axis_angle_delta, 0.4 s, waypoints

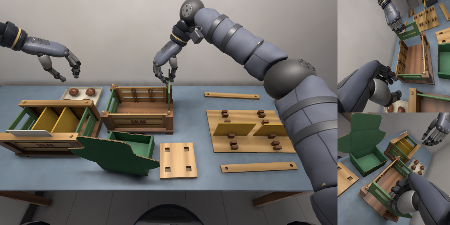R 573 0 240, -6 -15 -99, -20 97 -14, 2, tips 13 36 125, 21 56 124, 4 52 122, -12 65 122, -27 68 110. L 540 341 285, 0 0 -100, -54 84 0, 24, tips 15 -27 124, 21 -67 126, 4 -66 125, -12 -67 122, -27 -69 109. Base. Head 0 52. Camera 126 0 607, 62 0 -78, 0 -100 0

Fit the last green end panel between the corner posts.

right position: 0.0 0.1 -1.2; rotation: 0.09 -1.00 -0.02 0.1; gripper: 0.0; thumb: 0.1 0.9 -0.3; index: 0.0 -0.2 -0.1; middle: 0.0 -0.5 -0.3; little: 0.0 0.0 0.0
left position: 0.0 0.0 0.0; gripper: 2.4; thumb: 0.0 0.0 0.0; index: 0.0 0.0 0.0; middle: 0.0 0.0 0.0; ring: 0.0 0.0 0.0; little: 0.0 0.0 0.0
base: 0.0 0.0 0.0
head: 0.1 0.0
